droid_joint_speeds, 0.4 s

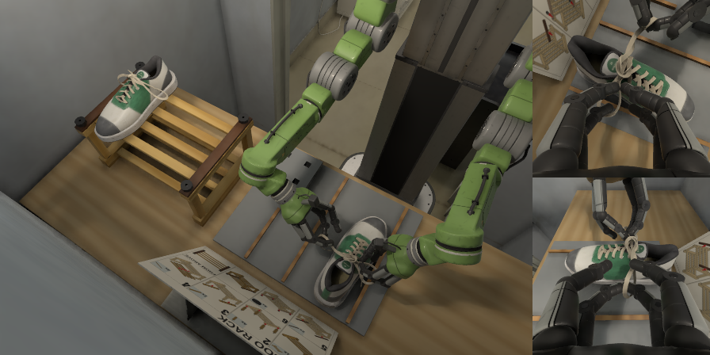R joints 6 -8 73 25 92 -115 33, 532 -39 124, 1 81 -59, 100 1 3, 23, tips 18 -20 146, 18 19 146, -18 8 145, -18 -3 141. L joints -1 -20 79 43 62 -109 59, 539 78 106, 18 -46 -87, -93 -36 -1, 0, tips 18 5 144, 18 -10 144, -18 -19 146, -18 20 147. Torso joints 749. Base. Camera 880 50 1024, -39 -30 -87, -55 84 -4

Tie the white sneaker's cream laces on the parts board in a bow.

[-0.27, 0.41, -0.05, -0.18, -0.32, -0.22, 0.22, 0.82, 0.000, 0.000, 0.000, 0.000, 0.000, 0.000, 0.000, 0.000, 0.000, 0.000, 0.000, 0.000, 0.06, 0.03, -0.02, -0.04, 0.06, -0.05, -0.09, 1.00, 0.000, 0.000, 0.000, 0.000, 0.000, 0.000, 0.000, 0.000, 0.000, 0.000, 0.000, 0.000, 0.000, 0.000, 0.000, 0.000]
